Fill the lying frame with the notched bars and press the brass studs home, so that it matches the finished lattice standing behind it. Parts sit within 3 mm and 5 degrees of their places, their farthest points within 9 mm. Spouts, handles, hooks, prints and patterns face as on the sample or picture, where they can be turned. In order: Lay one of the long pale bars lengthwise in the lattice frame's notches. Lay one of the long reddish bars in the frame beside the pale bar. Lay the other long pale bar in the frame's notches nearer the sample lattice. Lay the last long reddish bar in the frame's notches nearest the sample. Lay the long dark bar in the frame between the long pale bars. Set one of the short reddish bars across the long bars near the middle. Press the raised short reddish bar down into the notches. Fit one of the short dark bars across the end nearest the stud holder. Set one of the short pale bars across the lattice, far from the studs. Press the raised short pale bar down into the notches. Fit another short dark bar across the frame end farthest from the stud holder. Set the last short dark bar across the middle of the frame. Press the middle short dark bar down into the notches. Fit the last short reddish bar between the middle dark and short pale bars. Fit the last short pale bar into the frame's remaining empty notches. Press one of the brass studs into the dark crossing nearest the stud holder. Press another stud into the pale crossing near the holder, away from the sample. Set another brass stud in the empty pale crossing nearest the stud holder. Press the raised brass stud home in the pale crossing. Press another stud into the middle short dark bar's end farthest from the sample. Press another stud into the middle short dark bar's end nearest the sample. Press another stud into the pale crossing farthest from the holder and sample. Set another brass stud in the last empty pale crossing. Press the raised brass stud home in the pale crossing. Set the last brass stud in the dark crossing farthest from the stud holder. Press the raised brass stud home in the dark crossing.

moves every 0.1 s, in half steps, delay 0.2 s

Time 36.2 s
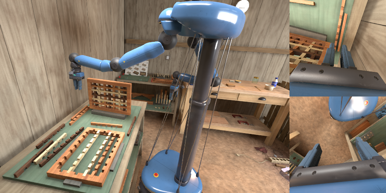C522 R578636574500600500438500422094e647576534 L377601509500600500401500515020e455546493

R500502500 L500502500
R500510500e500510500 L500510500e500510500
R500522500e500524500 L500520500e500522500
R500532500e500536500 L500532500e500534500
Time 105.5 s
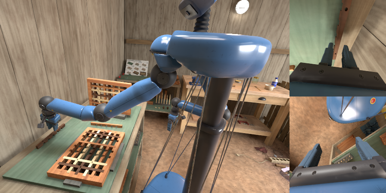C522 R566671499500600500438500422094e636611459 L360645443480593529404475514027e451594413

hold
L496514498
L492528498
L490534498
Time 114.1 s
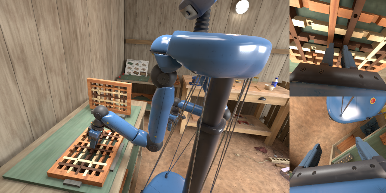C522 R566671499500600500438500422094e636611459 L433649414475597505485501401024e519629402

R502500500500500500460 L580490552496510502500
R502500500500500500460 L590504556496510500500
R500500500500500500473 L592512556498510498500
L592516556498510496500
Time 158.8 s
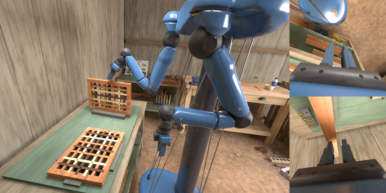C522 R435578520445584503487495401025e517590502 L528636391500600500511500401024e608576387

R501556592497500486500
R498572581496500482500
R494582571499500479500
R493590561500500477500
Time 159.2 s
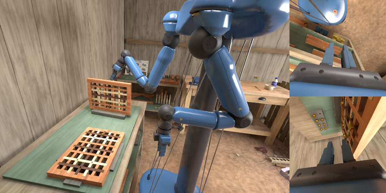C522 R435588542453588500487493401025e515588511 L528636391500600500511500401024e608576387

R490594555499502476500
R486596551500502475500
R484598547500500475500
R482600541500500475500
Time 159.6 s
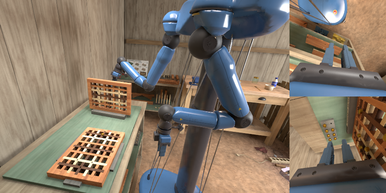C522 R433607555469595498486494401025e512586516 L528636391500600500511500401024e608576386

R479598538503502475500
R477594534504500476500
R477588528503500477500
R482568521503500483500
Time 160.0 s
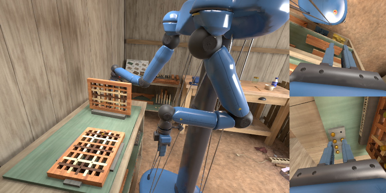C522 R429629565488599498485497401025e504582521 L528636391500600500511500401024e608576386

R487544513503500489500
R493522504503500494500
hold
hold
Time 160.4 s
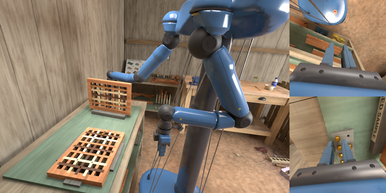C522 R426643569500600499485499401025e494574527 L528636391500600500511500401024e608576386

hold
R500500500
hold
R500506500
R499516499
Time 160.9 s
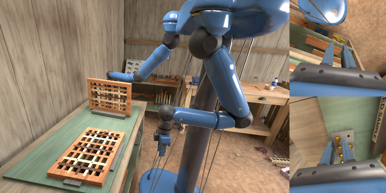C522 R426643569500600500485500401025e493573527 L528636391500600500511500401024e608576386

R499526499
R500530500
R500530500
R500526500
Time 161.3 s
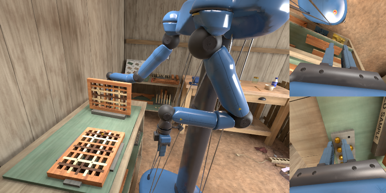C522 R426646569500600500485500401025e492573527 L528636391500600500511500401024e608576386

R500518500
hold
hold
R501498499500500500475
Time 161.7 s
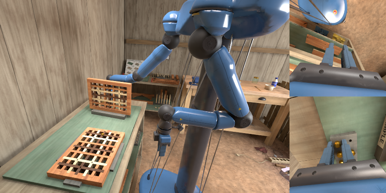C522 R426652569500600500485500401025e491571528 L528636391500600500511500401024e608576386

R501500499
hold
hold
hold
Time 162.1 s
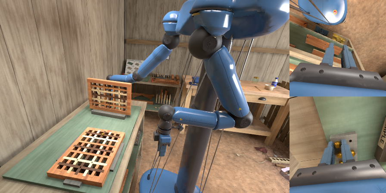C522 R426652569500600500485500401017e491571528 L528636391500600500511500401024e608576386

hold
R500484500
R500466500
R500450500500500503500
R500440497500500508500
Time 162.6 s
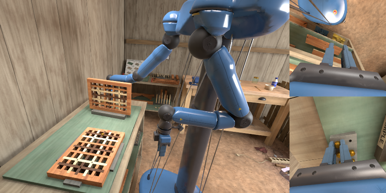C522 R426651569500600500485500401016e492572528 L528636391500600500511500401024e608576386

R501424490499500518500
R506412483497500525500
R511404475497500528500
R513402467497500525500
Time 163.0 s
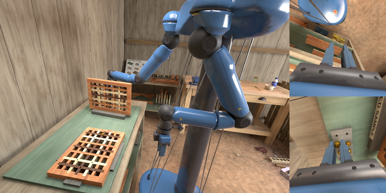C522 R426637568492600500485499401016e498577525 L528636391500600500511500401024e608576386

R513402462497500523500
R511404458499500521500
R511406452499500521500
R511408446500500520500
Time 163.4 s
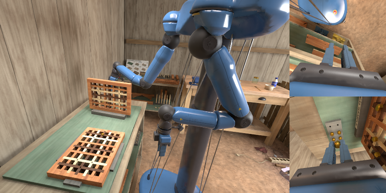C522 R428616561473596499485495401016e507584519 L528636391500600500511500401024e608576386

R510410442500500520500
R509414435500500520500
R509420429500500520500
R507428422500500520500
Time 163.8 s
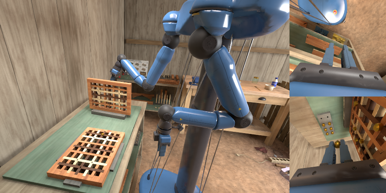C522 R431596550458591499486493401016e512586515 L528636391500600500511500401024e608576386

R506438415500500517500
R506450409501500513500
R507468402501500510500
R509488398
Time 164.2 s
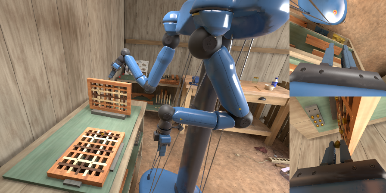C522 R433580533446584500487492401016e514588509 L528636391500600500511500401024e608576386

R509512398500500497500
R510534402500500492500
R510550408499500487500
R510560414499500484500
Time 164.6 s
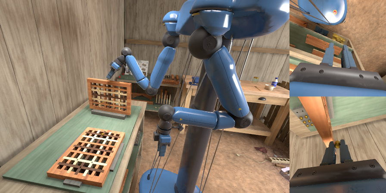C522 R435577511443582501487493401016e518590501 L528636391500600500511500401024e608576386

R511564418499500482500
R513566417499498482500
R513566417499498482500
R514566418499500482500
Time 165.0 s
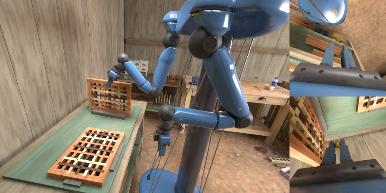C522 R437589492453588502485494401016e523592495 L528636391500600500511500401024e608576386

R516564417499500482500
R514564415499500482500
R513564417499500482500
R513566419497500480500
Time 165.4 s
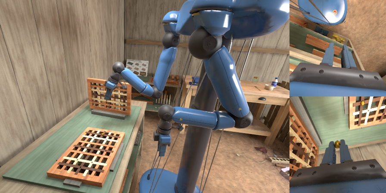C522 R440604473466594501485496401016e525592491 L528636391500600500511500401024e608576386

R513566419497500480500
R513568419499500482500
R513568422499498482500
R514568424499498482500
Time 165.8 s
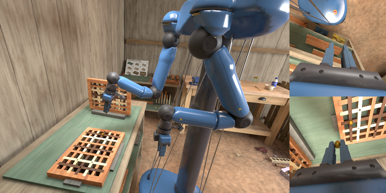C522 R443619455480598501484498401016e522591487 L528636391500600500511500401024e608576386

R513566428499500484500
R510562434497500486500
R507548451497500489500
R504530467499500493500
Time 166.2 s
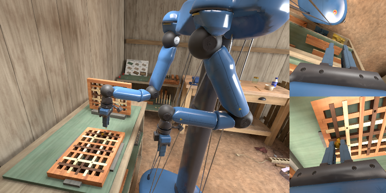C522 R446634438494600501484500401016e516588480 L528636391500600500511500401024e608576386

R503514486499500496500
R501504496
R500498500500500500500
hold
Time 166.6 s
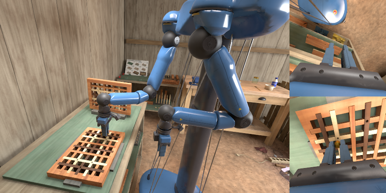C522 R447642430500600500484500401016e513586476 L528636391500600500511500401024e608576386

R500500500
R500510500
R499520499
R500522500
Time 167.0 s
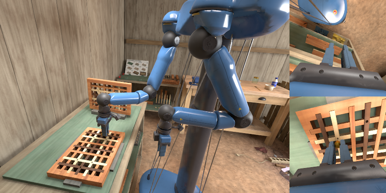C522 R447642430500600500484500401016e513586476 L528636391500600500511500401024e608576386

R500520500
R500522500
R500524500
R500526500
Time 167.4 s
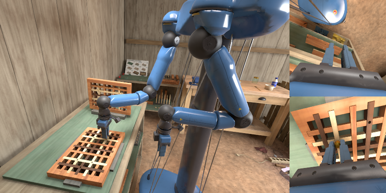C522 R447647430500600500484500401016e513586476 L528636391500600500511500401024e608576386

R500526500
R500526500
R500534500
R500532500
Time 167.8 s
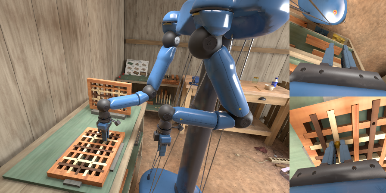C522 R447651430500600500484500401017e512586476 L528636391500600500511500401024e608576386

hold
hold
R501526501500500500510
R500518500500500500508
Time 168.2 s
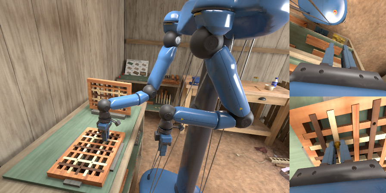C522 R447651430500600500484500401017e512586475 L529636391499600500511500401024e608576386

R500512500
R501506504
R503504506
R501502507
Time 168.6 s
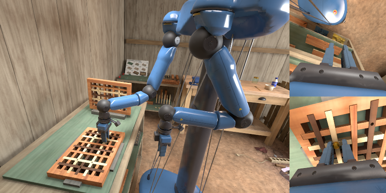C522 R447651429500600500484500401026e512586475 L528636390500600500512500401024e608576386

R501486504
R500466506
R496442513500498508500
R493426527497496517500
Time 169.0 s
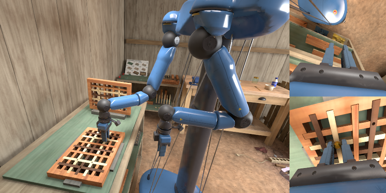C522 R447650430500600500484500401025e513586476 L528636391500600500511500401024e608576386

R491418545497496520500
R490418564499498518500
R486422576497498517500
R484428581497496517500
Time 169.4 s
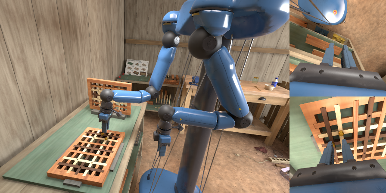C522 R446635436490599498487497401025e518589481 L528636391500600500511500401024e608576386

R484432583499496516500
R484436586500498514500
R483438588500498514500
R483440590500498517500
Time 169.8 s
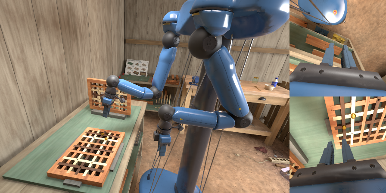C522 R443619453477597495490493401025e523591488 L528636391500600500511500401024e608576387

R483440590500498517500
R483440590499496516500
R483438590499496516500
R483438588500498517500
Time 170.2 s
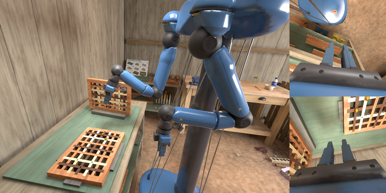C522 R439606472466594494492491401025e525592492 L528636391500600500511500401024e608576387

R484436586500498517500
R486436585500498517500
R484438586500498517500
R483444590500498514500
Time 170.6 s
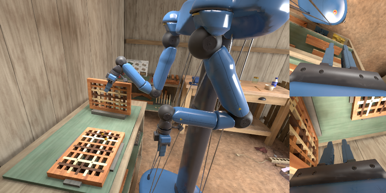C522 R436592492455589492497489401025e523591496 L528636391500600500511500401024e608576387

R484456595500498508500
R484468600500496506500
R483488602501496501500
R481510603501496496500
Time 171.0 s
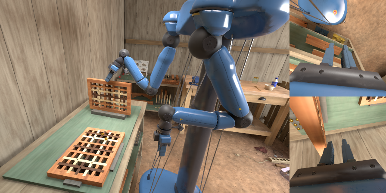C522 R432579512446584490500488401025e516589503 L528636391500600500511500401024e608576387

R483532596500496492500
R482552589503496489500
R482568578504496487500
R482580566504496484500
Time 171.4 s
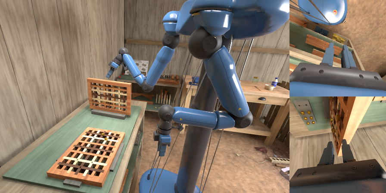C522 R428581534448585488503488401025e510586513 L528636391500600500511500401024e608576387

R482590555506496483500
R483596548506496483500
R482598541507496484500
R480600534507496484500
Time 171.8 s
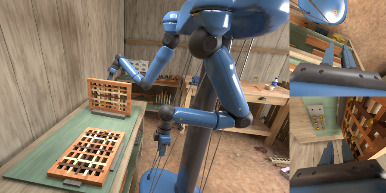C522 R424598549459590488506490401025e507584518 L528636391500600500511500401024e608576387

R479604527507496484500
R480604523509496483500
R479600518511496483500
R479592513511496486500
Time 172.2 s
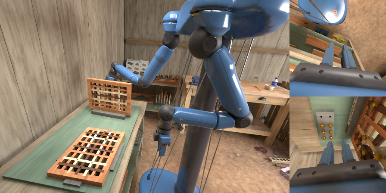C522 R420620558470595491508493401025e503581521 L528636391500600500511500401024e608576386

R483570506510496490500
R489546500507498493500
R493524499504500496500
R499506499
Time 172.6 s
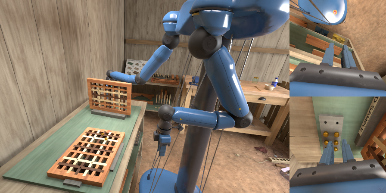C522 R416639561481598496511498401025e496577523 L528636391500600500511500401024e608576386

hold
hold
R500512500
R501524499
